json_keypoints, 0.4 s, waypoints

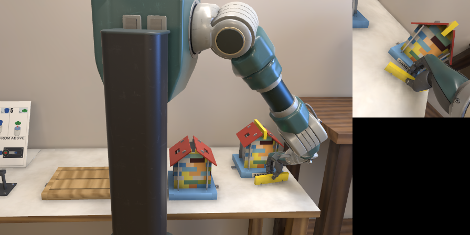R 565 -304 38, 17 12 -98, 80 56 21, 6, tips 16 35 124, 23 56 125, 6 56 125, -10 40 59, -22 41 53. Base. Camera -662 -259 673, 91 27 -32, 29 -96 1
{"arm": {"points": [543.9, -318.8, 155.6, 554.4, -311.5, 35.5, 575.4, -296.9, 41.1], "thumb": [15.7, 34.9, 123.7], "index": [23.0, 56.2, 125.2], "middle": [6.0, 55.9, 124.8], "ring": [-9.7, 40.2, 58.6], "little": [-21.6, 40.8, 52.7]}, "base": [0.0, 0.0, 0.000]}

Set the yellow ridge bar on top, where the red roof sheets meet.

{"arm": {"points": [541.6, -314.6, 311.9, 554.4, -305.4, 192.5, 570.1, -293.8, 196.8], "thumb": [19.5, 62.3, 111.8], "index": [20.5, 42.1, 119.2], "middle": [5.2, 43.2, 118.2], "ring": [-9.8, 40.3, 59.0], "little": [-21.3, 40.8, 53.0]}, "base": [0.0, -0.1, 0.000]}
